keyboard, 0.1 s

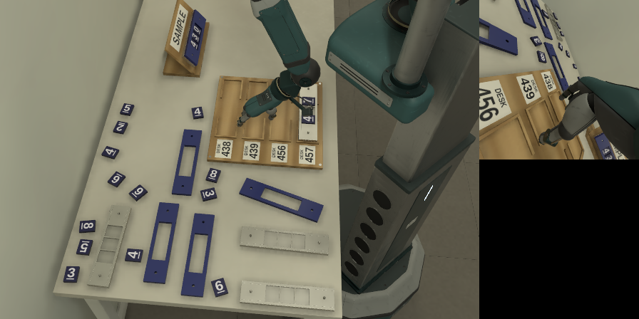R 49 1140 951, -8 96 27, -96 0 -27, 54, tips 15 0 124, 15 94 126, 6 44 74. Base. Camera 1989, 0 81 58, 100 0 0

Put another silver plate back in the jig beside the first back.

> a15 s22 i2 q5
